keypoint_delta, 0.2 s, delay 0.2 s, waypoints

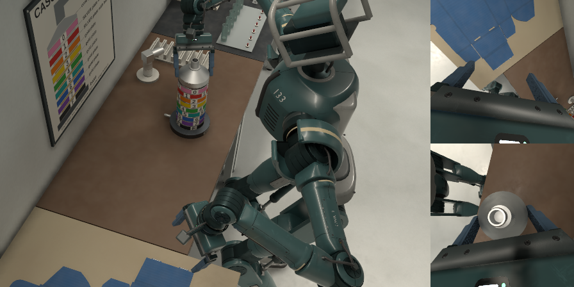R 32 1145 1316, 8 87 -50, -99 0 -15, 97. L 31 1127 679, -36 93 9, -42 -25 87, 110. Base. Camera 2141, 6 74 66, 100 -9 0

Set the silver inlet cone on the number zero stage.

R501506500489501498507499501 L500500501 B500500500
